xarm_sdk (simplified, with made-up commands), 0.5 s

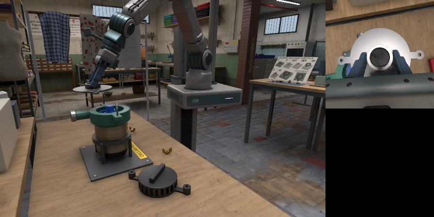R 362 -550 256, 6 -51 -86, -99 -14 1, 52. Base. Camera 1102 -509 355, -93 26 -27, 28 96 -1
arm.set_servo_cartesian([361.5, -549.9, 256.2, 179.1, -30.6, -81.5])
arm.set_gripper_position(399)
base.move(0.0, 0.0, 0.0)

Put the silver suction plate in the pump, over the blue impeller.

arm.set_servo_cartesian([427.5, -498.6, 254.3, 179.6, -31.1, -76.3])
arm.set_gripper_position(320)
